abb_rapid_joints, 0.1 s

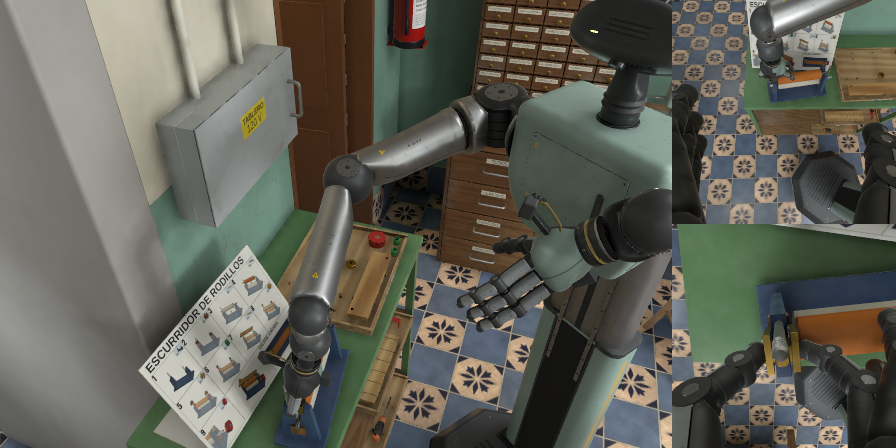R joints 82 15 -111 62 -70 -9 -85, 631 -174 156, 10 -19 -98, -72 -70 6, 22, tips 0 -22 145, 23 79 145, 0 18 146, -23 78 145. L joints 103 62 -54 142 -71 17 -142, 414 91 621, 40 -62 -68, -85 -53 -2, 126, tips 0 76 145, 23 -74 147, 0 -74 147, -23 -74 147. Torso joints 941. Base. Camera 890 467 1195, -39 -67 -63, -85 53 -3
T_ROB_R: MoveAbsJ [81.6,14.6,-110.5,61.9,-70.4,-8.6,-84.8], vmax, fine, tool0;
T_ROB_R: g_MoveTo 22.0;
T_ROB_R: Set_thumb [0.0,-22.1,144.7];
T_ROB_R: Set_index [23.0,79.3,144.8];
T_ROB_R: Set_middle [0.0,17.5,146.1];
T_ROB_R: Set_ring [-23.0,77.8,145.3];
T_ROB_L: MoveAbsJ [103.0,62.0,-53.7,142.1,-70.7,17.0,-142.3], vmax, fine, tool0;
T_ROB_L: g_MoveTo 126.1;
T_ROB_L: Set_thumb [0.0,75.8,144.9];
T_ROB_L: Set_index [23.0,-74.1,146.5];
T_ROB_L: Set_middle [0.0,-74.1,146.5];
T_ROB_L: Set_ring [-23.0,-74.1,146.5];
Set_torso [940.6];
Set_base [0.0,0.0,0.0];

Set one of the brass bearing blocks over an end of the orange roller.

T_ROB_R: MoveAbsJ [81.4,14.6,-110.6,61.7,-70.1,-8.6,-84.9], vmax, fine, tool0;
T_ROB_R: g_MoveTo 8.2;
T_ROB_R: Set_thumb [0.0,-21.2,144.2];
T_ROB_R: Set_index [23.0,78.8,144.9];
T_ROB_R: Set_middle [0.0,15.0,146.1];
T_ROB_R: Set_ring [-23.0,78.4,144.7];
T_ROB_L: MoveAbsJ [103.0,61.9,-53.8,142.0,-70.7,17.0,-142.3], vmax, fine, tool0;
Set_base [0.0,-0.1,0.0];
